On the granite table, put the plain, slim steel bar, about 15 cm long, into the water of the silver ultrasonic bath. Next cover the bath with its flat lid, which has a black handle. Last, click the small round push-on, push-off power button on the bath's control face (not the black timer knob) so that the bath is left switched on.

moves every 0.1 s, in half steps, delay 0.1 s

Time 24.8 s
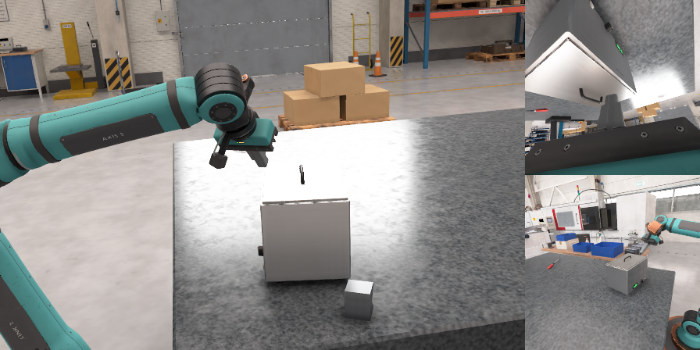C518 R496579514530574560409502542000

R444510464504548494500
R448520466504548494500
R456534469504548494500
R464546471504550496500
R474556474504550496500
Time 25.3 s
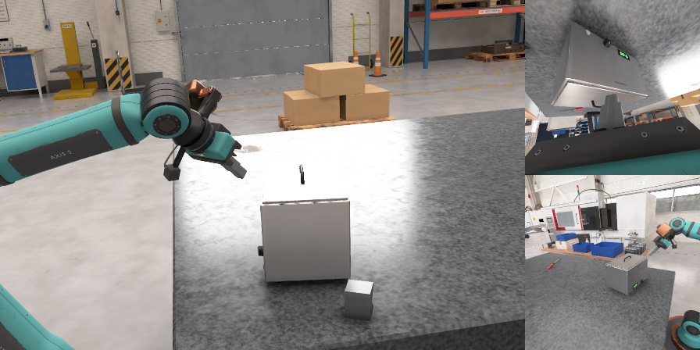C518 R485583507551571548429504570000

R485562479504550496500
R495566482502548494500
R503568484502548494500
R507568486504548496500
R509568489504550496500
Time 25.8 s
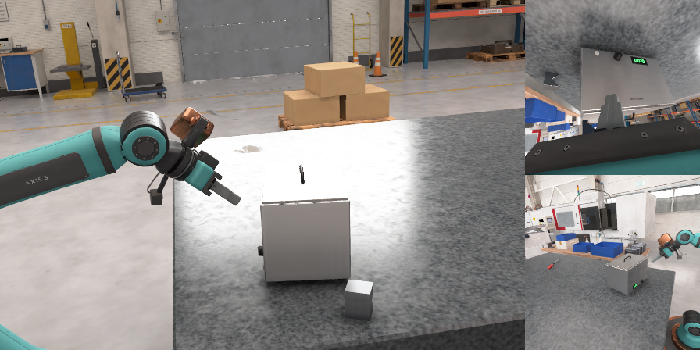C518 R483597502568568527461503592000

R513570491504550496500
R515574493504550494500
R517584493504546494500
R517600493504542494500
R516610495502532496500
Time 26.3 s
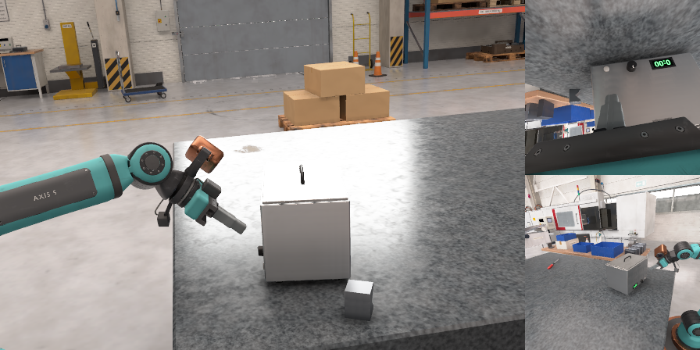C518 R485612501575565506491501600000

R516608497
R514590501
R510568501
R506542500
R502522500
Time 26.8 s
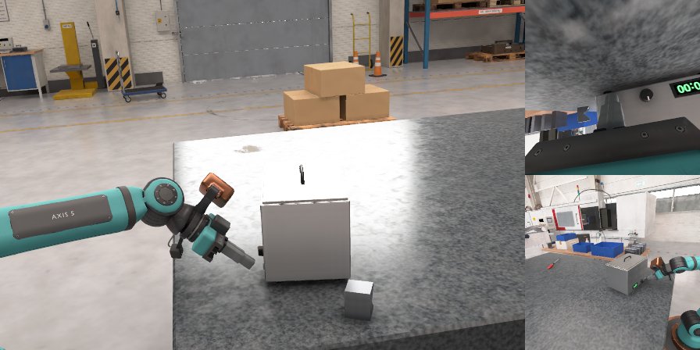C518 R488631500577564498502500600000

hold
hold
hold
hold
hold
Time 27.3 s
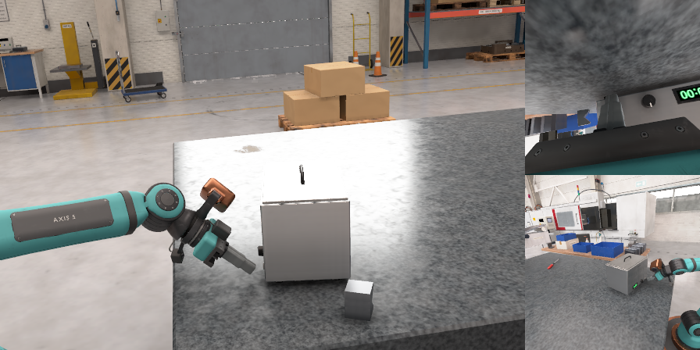C518 R488633500577564498502500600000

R502500502
hold
hold
hold
hold
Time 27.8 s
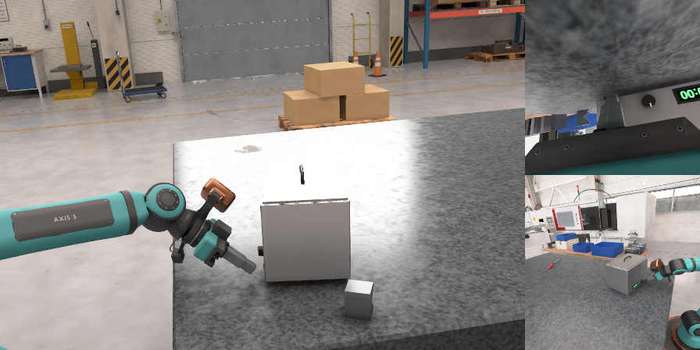C518 R488633500577564498502500600000

R504498500
R510498501
R514498501502500500500
R516500501
R514500501
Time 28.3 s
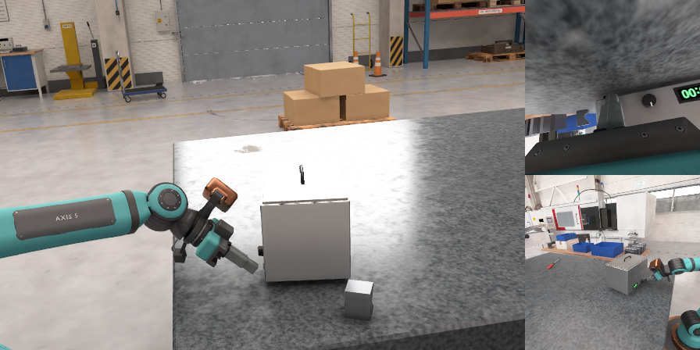C518 R490633500576564499502500600000

R514500501
R514498501
R512498501
R508498501
hold
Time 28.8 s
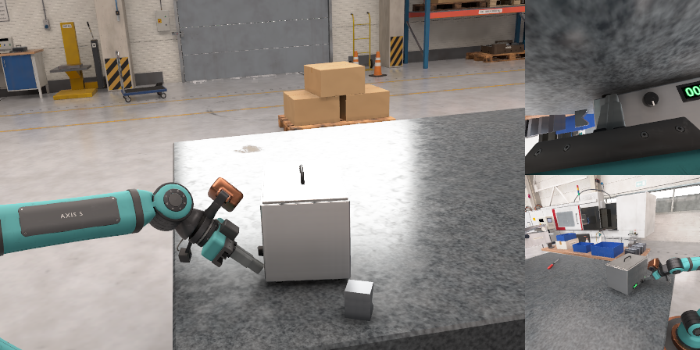C518 R492633500576565499502499600000

hold
hold
R486498501498500498500
R466494502
R442470502
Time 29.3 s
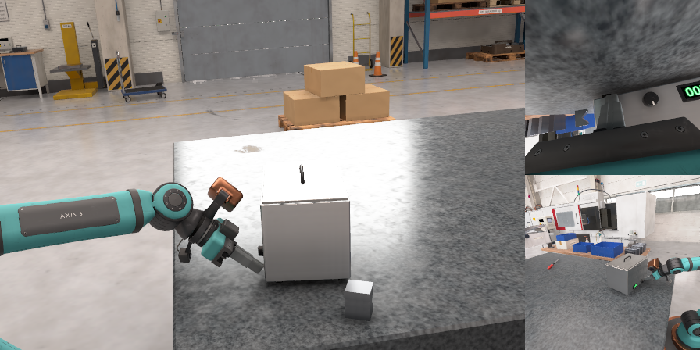C518 R492633500577564499502500600000

R430444501500500500540
R434422503500500500540
R448416502500500500540
R466428504500500500536
R478446502
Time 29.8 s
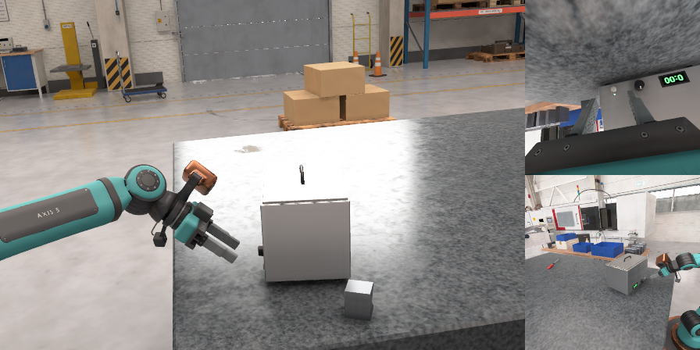C518 R479619500577564498502500600070

R488470503
R494486502
hold
hold
hold
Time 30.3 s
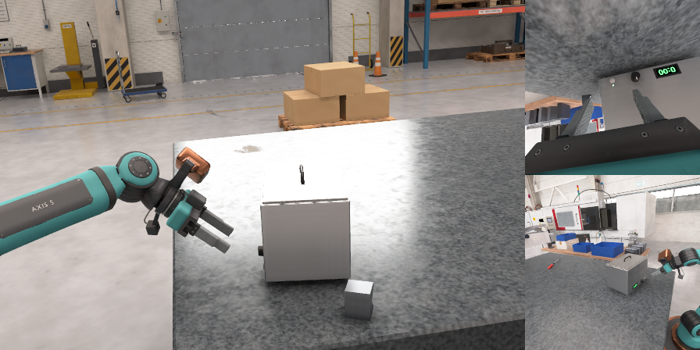C518 R477615500577564499502500600070

hold
hold
hold
hold
hold
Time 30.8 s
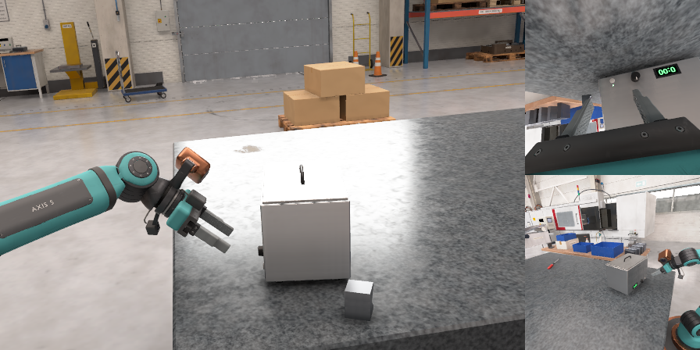C518 R477615500577564499502500600070

hold
hold
hold
hold
hold
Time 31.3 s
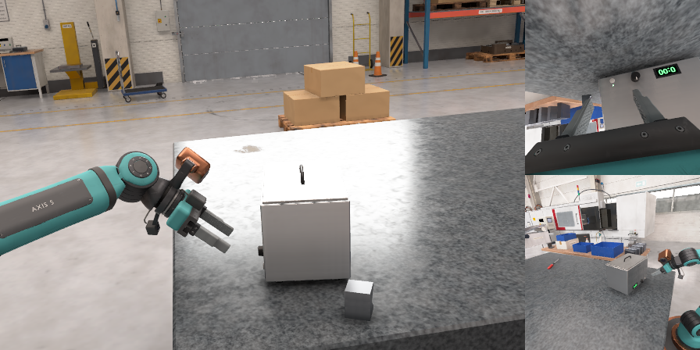C518 R477615500577564499502500600070

hold
hold
hold
hold
hold
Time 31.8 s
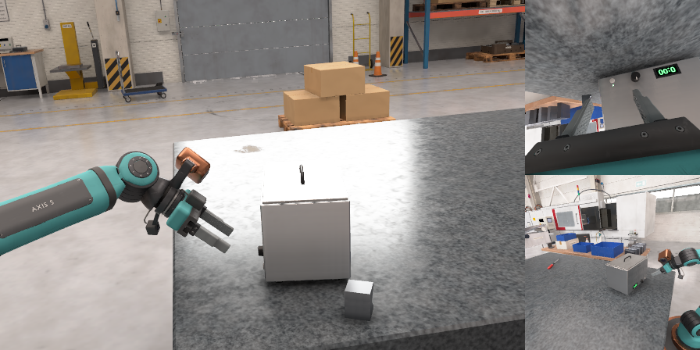C518 R477615500577564499502500600070

done
